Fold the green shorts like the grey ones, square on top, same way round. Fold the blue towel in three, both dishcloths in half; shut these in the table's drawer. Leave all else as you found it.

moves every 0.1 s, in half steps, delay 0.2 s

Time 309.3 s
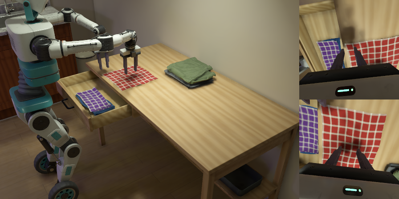C530 R463728717496600507584500554062e436648644 L417726733501600501584499554039e356646776

R518516475494498498496 L563518521500498500503
R518516475494498498500 L563518521
R518516475497498497496 L563520521500498500504
R515514476497500497500 L561520520
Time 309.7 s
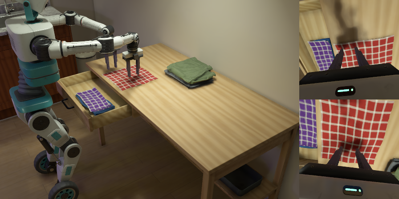C530 R467730710498600503583500555054e437649641 L430729738500600500583500555046e362649768

R515512478496500499500e501496496 L557518519
R510516484 L539518514
R504518495 L517520506
R501520498 L506520502
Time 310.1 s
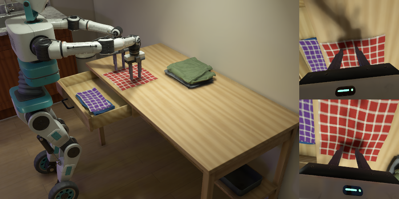C530 R471734705500600500583500556050e438649639 L443733743499600500583501556050e370654753

R500520500 L501520498
R500516500 L501518498
R499510502 L502512501
R499508502 L501508503
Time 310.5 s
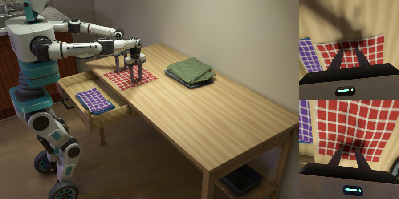C530 R471738704500600500583500556050e438651640 L445738743500600500583500556050e371657749

R500508500 L499508502
R500506500
hold
hold
